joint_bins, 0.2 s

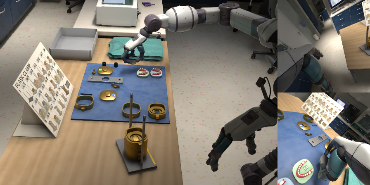R joints 93 76 -71 90 87 -48 -5, 755 -541 73, 1 0 -100, 95 30 1, 21, tips 24 29 134, 26 86 136, 9 56 79. L joints 83 111 -38 136 81 -73 58, 475 491 322, 1 0 -100, -92 -39 -1, 119, tips 22 14 152, 30 -130 154, 6 -130 154. Torso joints 434. Base. Camera 792 1243 1019, -4 -84 -54, -100 2 4

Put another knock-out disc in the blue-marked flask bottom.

132 127 128 147 112 122 154 13 128 128 128 128 128 128 128 128 128 128 128 128 128 128 128 128 255 128 128 128 128 128 128 128 128 128 128 128 128 128
